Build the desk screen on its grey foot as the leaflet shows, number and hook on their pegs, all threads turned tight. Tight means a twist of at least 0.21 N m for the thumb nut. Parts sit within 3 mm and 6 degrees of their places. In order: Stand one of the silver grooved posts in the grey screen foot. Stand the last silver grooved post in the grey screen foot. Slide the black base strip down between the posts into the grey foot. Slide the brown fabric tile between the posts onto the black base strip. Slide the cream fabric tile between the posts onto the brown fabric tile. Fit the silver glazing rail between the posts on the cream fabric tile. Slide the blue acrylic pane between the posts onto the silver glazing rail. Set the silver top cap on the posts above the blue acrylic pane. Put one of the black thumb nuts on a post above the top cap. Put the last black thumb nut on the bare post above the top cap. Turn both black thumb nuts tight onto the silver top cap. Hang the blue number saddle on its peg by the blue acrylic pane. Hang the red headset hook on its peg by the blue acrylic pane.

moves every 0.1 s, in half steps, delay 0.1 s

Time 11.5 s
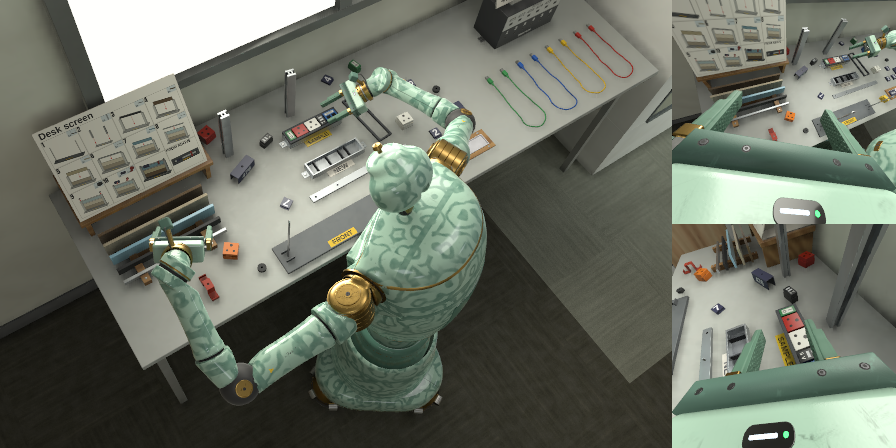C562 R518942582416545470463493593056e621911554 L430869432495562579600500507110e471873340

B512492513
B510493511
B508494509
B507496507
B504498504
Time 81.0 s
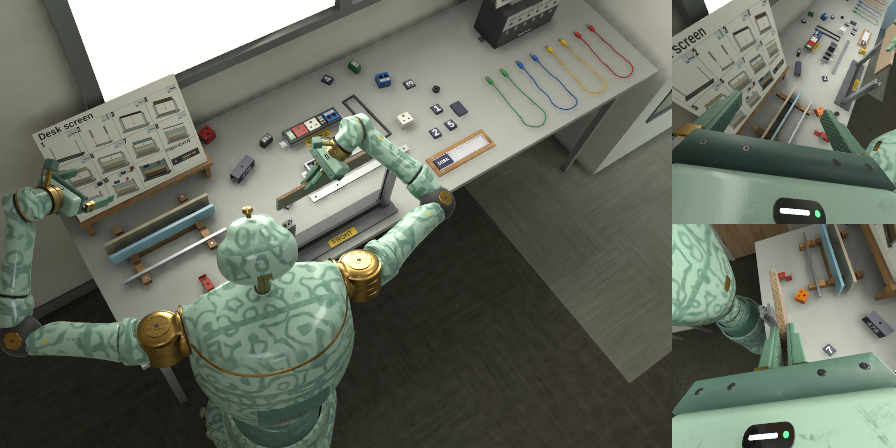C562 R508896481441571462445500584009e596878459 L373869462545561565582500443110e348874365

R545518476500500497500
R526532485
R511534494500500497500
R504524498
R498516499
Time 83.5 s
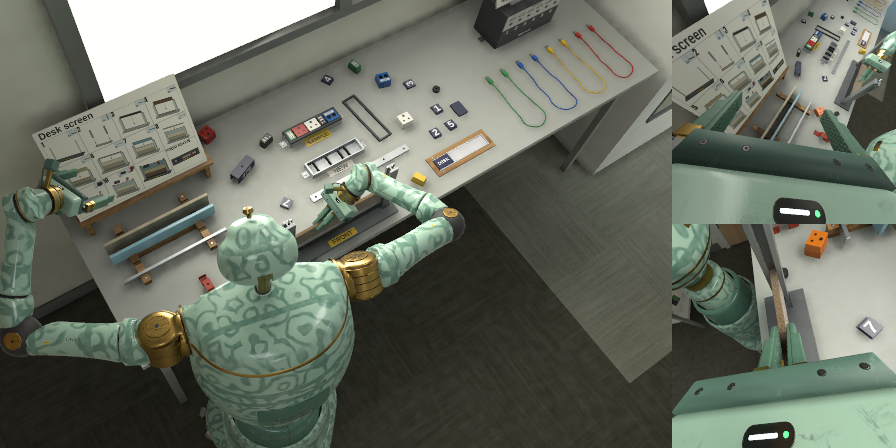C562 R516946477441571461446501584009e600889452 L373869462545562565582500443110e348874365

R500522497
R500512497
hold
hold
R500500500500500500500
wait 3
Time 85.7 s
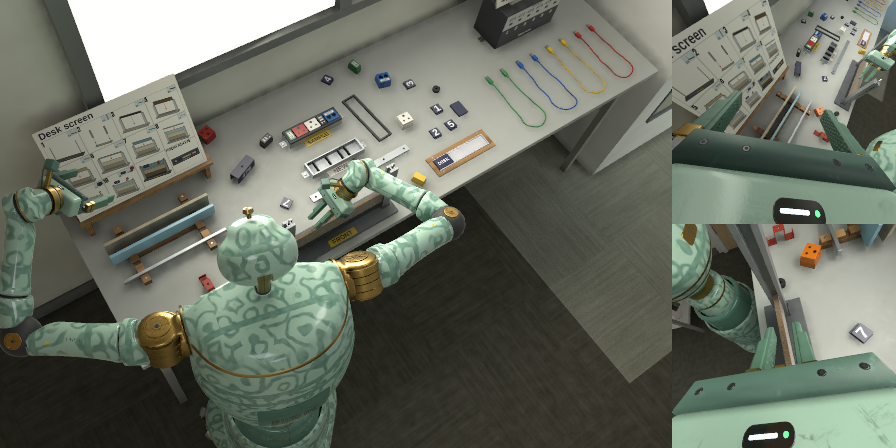C562 R509936478439570464450501587023e597890455 L373869462545561565582500443110e348874365

R387500511500512503500
R387500508500512503500
R387502508500512503500
R387506511499512504500
R387510511499514504500
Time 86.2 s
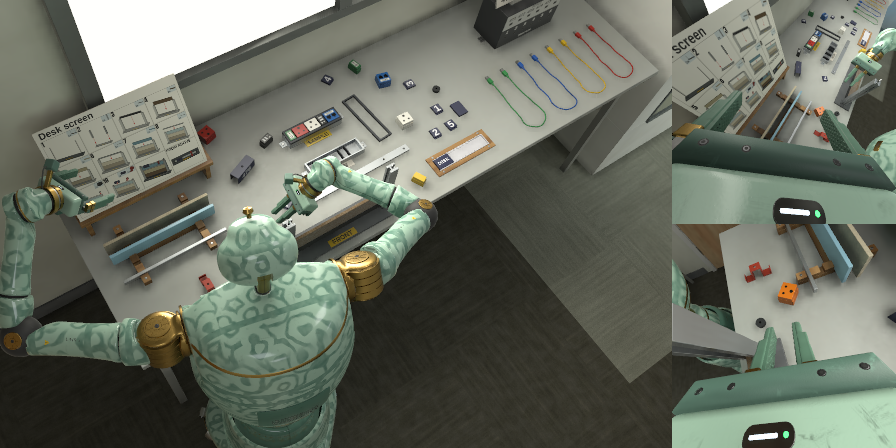C562 R480937481434568469459501591023e578901466 L373869462544562565582500443110e348874365

R390512510500514503500
R389516509502512504500
R391518509502512504500
R394518509500512503500
R407516509500512503500
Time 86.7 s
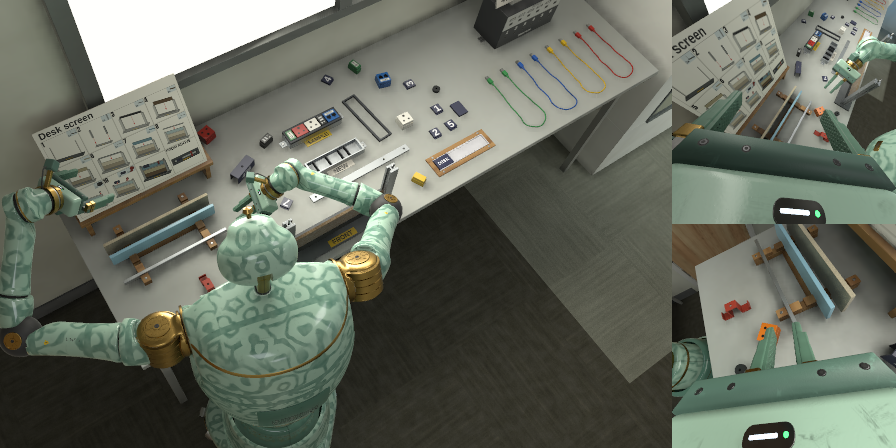C562 R451940483429566476468501595023e555909472 L373869462544562565582500443110e348874365

R427512505502510501500
R456508504502506501500
R482504503
hold
hold
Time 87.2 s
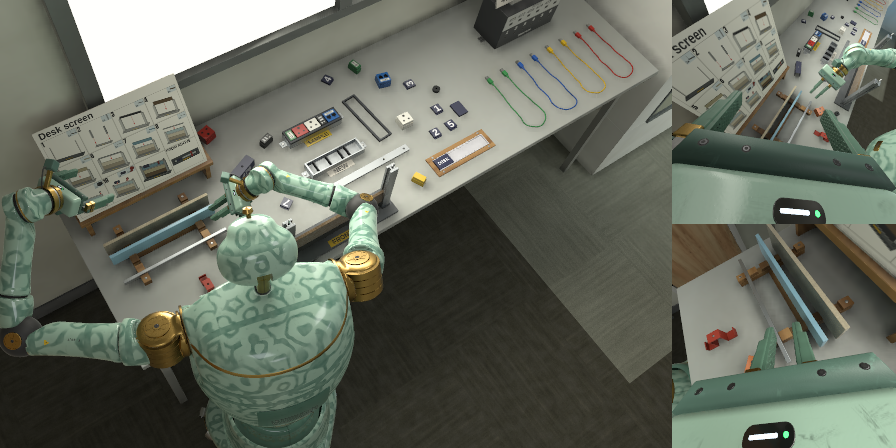C562 R438943485427565479473500596023e546910473 L373869462545562565582500443110e348874365

hold
B501498504
B504492516
B509484531
B514477546
B517472557
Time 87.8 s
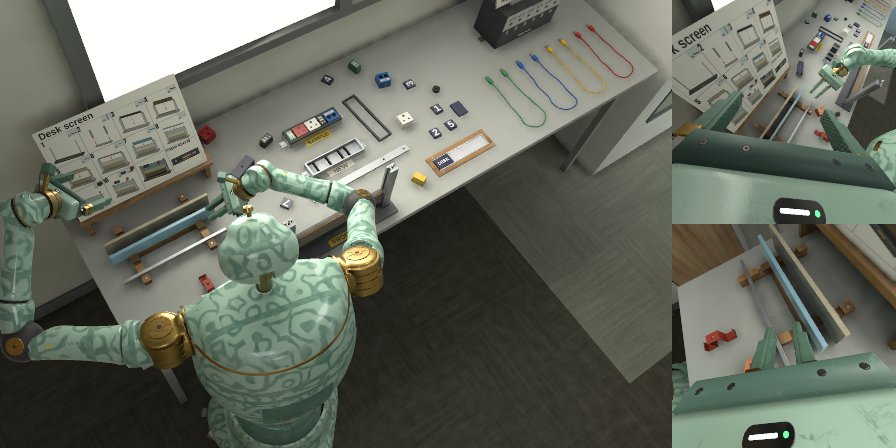C562 R434943485428565475468500595023e542910482 L371869458541561568586500448110e352874358

B520467568
B522465572
B523464574
B521465571
B519468566
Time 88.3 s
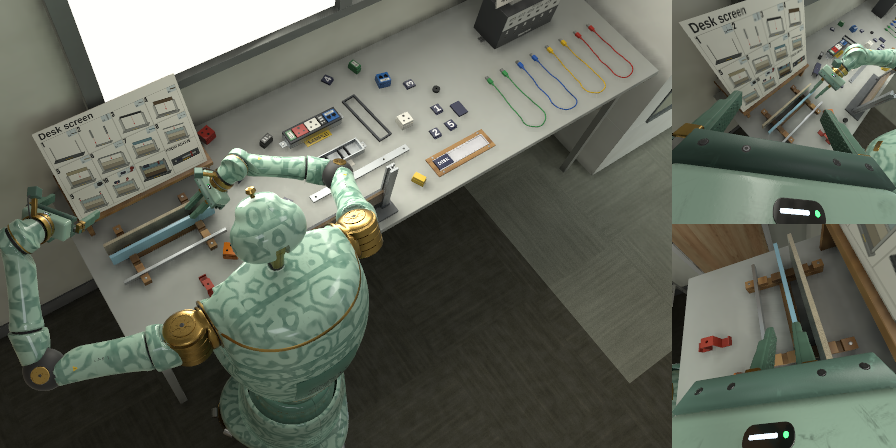C562 R418943485437565458445500584023e522910509 L363869443523561576596500471110e370874341

B516473555
B513479542
B508486527
hold
hold
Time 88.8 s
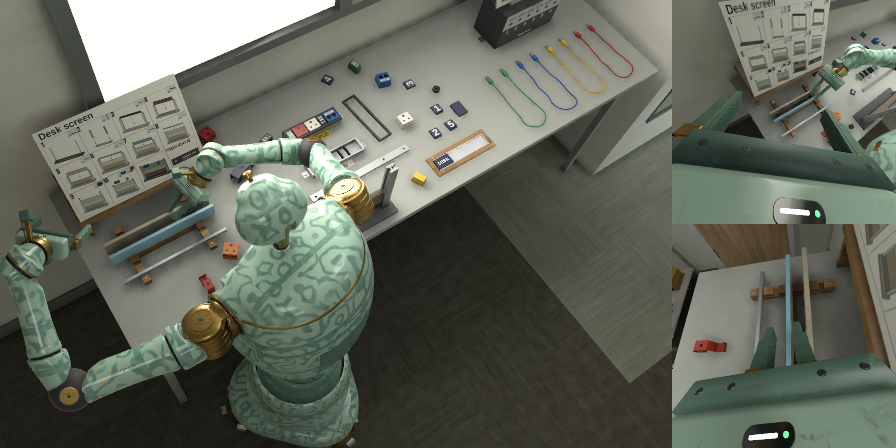C562 R408943483444565449433500574023e510910521 L360869433511562578599500486110e381874334

hold
hold
hold
hold
hold
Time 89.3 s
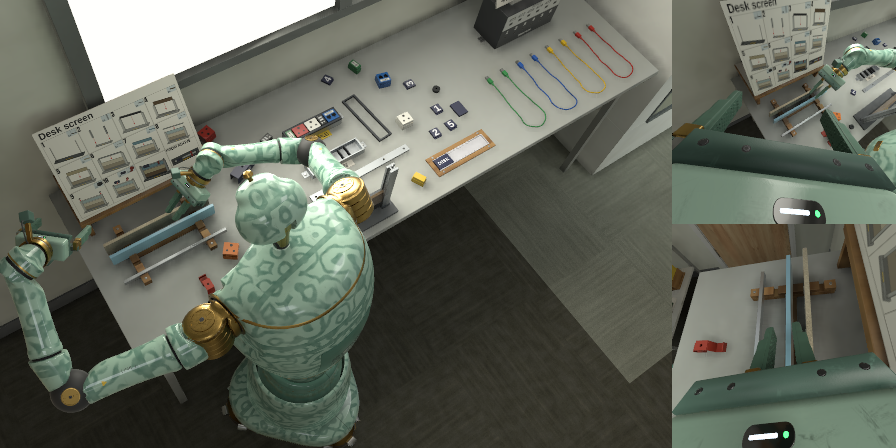C562 R408943483444565449433500574023e510910521 L360869433511562578599500486110e381874335

hold
R498500499
R481498491500502500500
R458498484499506502500
R432498475499510502500
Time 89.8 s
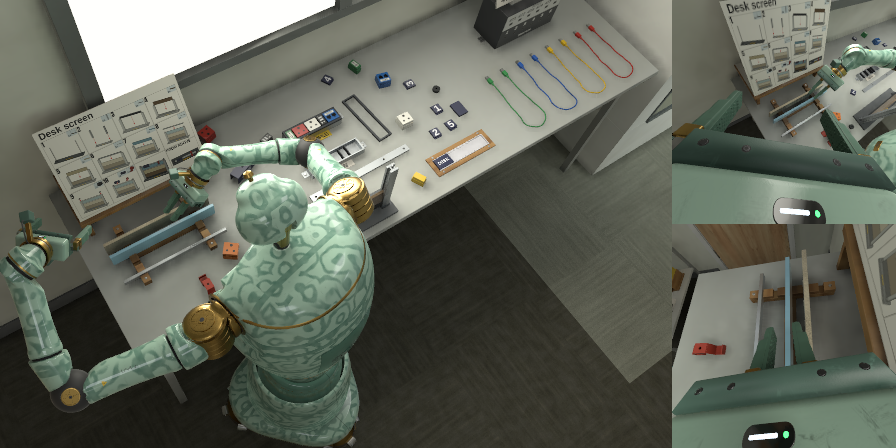C562 R404943481443565450434500575023e506911519 L360869433511562578599500486110e381874334

R416500469499512502500
R408498465500514503500
R410496467499514504500
R424496471499512504500
R443498480500510503500
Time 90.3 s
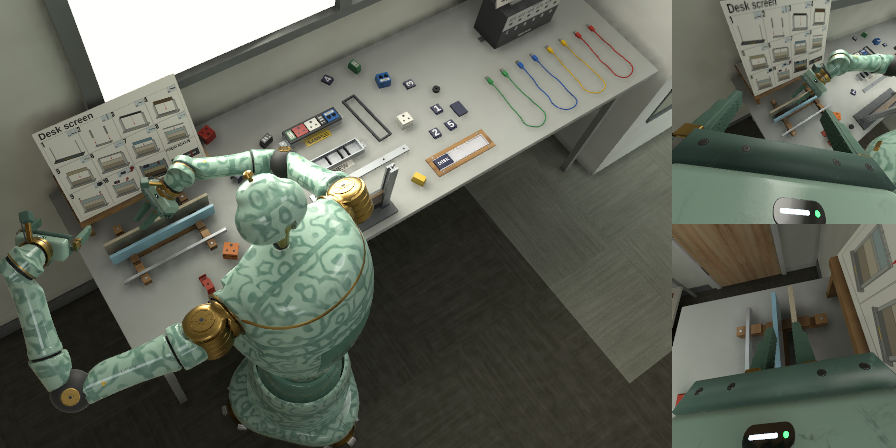C562 R382943473437563455442500582023e488910507 L360869433511562578599500486110e381874335

R468498491
hold
hold
hold
hold
